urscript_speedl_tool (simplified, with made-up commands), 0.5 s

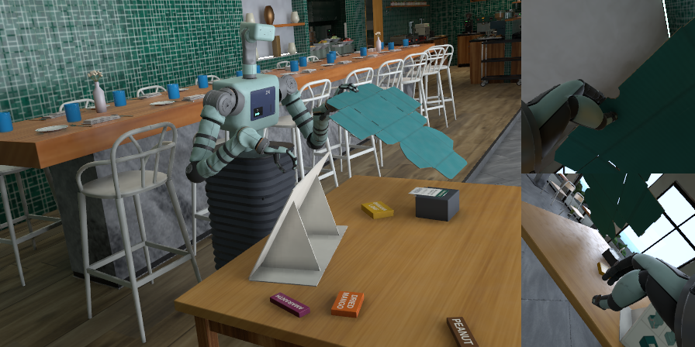R 59 498 1874, 33 94 -10, 90 -34 -28, 30, tips 13 18 105, 18 60 106, 4 61 105. L 365 265 2102, 79 2 -61, -1 100 2, 0, tips 13 -37 102, 17 -45 104, 4 -46 104. Base. Camera 642, -3 26 96, 100 10 0

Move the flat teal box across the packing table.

right: speedl(in_tool([0.000, 0.000, 0.000, 0.00, 0.00, 0.00]), a=5)
right: rq_move(159)
right: set_thumb([0.000, 0.000, 0.000])
right: set_index([0.000, 0.000, 0.000])
right: set_middle([0.000, 0.000, 0.000])
left: speedl(in_tool([0.010, 0.000, 0.002, 0.00, 0.02, -0.01]), a=5)
left: rq_move(255)
left: set_thumb([0.000, 0.000, 0.000])
left: set_index([0.000, 0.000, 0.000])
left: set_middle([0.000, 0.000, 0.000])
set_base([0.000, 0.000, 0.000])
